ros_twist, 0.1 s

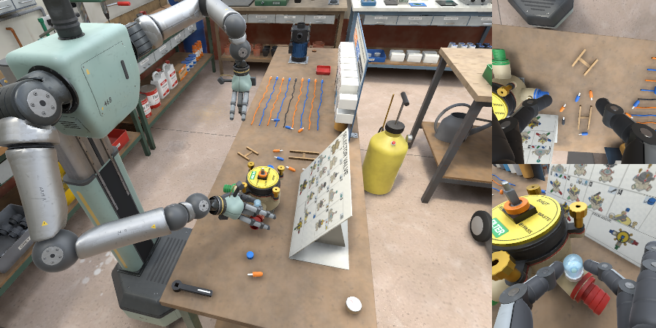R 574 -53 111, 62 60 -51, 70 -72 0, 24, tips 0 -22 144, 23 92 138, 0 20 146, -23 92 137. L 454 301 284, 0 0 -100, -1 100 0, 57, tips 0 38 145, 23 -103 129, 0 -36 147, -23 -103 129. Base. Camera 726 -681 857, -21 73 -65, 97 23 -5

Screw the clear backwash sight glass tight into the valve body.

right_twist: {linear: {x: 0.011, y: 0.012, z: -0.008}, angular: {x: 0.00, y: -0.01, z: 1.65}}
right_gripper: {position: 0.026}
right_thumb: {thumb_x: 0.000, thumb_y: 0.000, thumb_z: 0.000}
right_index: {index_x: 0.000, index_y: 0.000, index_z: 0.000}
right_middle: {middle_x: 0.000, middle_y: 0.000, middle_z: 0.000}
right_ring: {ring_x: 0.000, ring_y: 0.000, ring_z: 0.000}
left_twist: {linear: {x: -0.003, y: 0.003, z: 0.000}, angular: {x: 0.00, y: 0.00, z: 0.00}}
left_gripper: {position: 0.057}
left_thumb: {thumb_x: 0.000, thumb_y: 0.000, thumb_z: 0.000}
left_index: {index_x: 0.000, index_y: 0.000, index_z: 0.000}
left_middle: {middle_x: 0.000, middle_y: 0.000, middle_z: 0.000}
left_ring: {ring_x: 0.000, ring_y: 0.000, ring_z: 0.000}
cmd_vel: {linear: {x: 0.000, y: 0.000}, angular: {z: 0.00}}
